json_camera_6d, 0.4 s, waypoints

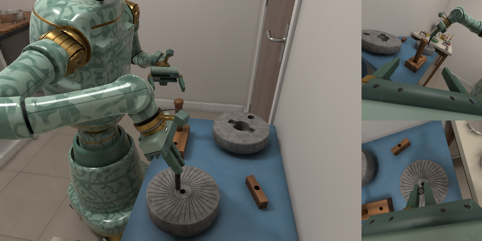R -6 110 625, 44 78 44, -20 56 -80, 13. L -49 -128 1004, 22 67 -71, -96 1 -28, 110. Camera 599, -2 -82 -57
{"right": {"position": [-0.006, 0.110, 0.625], "rotation": [0.872, -0.267, -0.411, -0.205, 0.563, -0.801], "gripper": 0.013}, "left": {"position": [-0.049, -0.128, 1.004], "rotation": [0.182, -0.739, -0.649, -0.958, 0.014, -0.285], "gripper": 0.110}}

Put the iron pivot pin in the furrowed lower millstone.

{"right": {"position": [0.003, 0.112, 0.627], "rotation": [0.872, -0.267, -0.411, -0.205, 0.563, -0.801], "gripper": 0.000}, "left": {"position": [-0.049, -0.128, 1.004], "rotation": [0.182, -0.739, -0.649, -0.959, 0.014, -0.285], "gripper": 0.110}}
